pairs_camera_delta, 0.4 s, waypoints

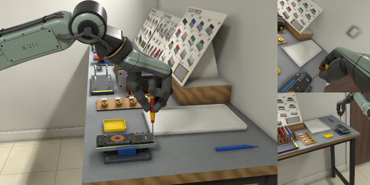R 32 30 715, 11 90 42, 93 -24 28, 1, tips 21 45 148, 31 67 151, 8 63 149, -13 51 70. Base. Camera 425, 0 -94 -35

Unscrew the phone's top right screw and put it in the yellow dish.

position x=+1 y=+0 z=+3 rotation rx=-0.6 ry=+23.7 rz=+8.7 grip=-1 thumb thumb_x=+1 thumb_y=+5 thumb_z=-2 index index_x=-1 index_y=-6 index_z=-2 middle middle_x=+0 middle_y=+0 middle_z=+0 ring ring_x=+0 ring_y=+0 ring_z=+0 | base forward=+0 left=+0 turn_left=+0.0
